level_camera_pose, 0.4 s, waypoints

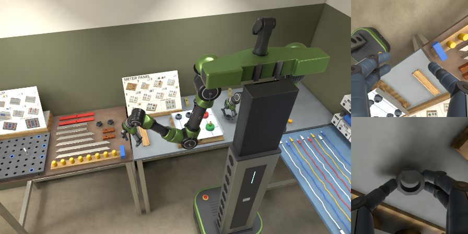R 381 1387 1497, 0 100 0, 76 0 -65, 40, tips 0 -28 144, 12 29 146, -12 30 146. L -274 1162 1047, 0 100 0, -87 0 49, 64, tips 0 41 145, 12 -40 146, -12 -40 146. Base. Camera 1423, -1 68 73, 100 2 0
R595847624500600500576500435040t500500500i500500500m500500500 L431790512500600500413500549064t500500500i500500500m500500500 B500500500

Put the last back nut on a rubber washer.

R587820617500600500589500454025t500523493i500480494m500478494
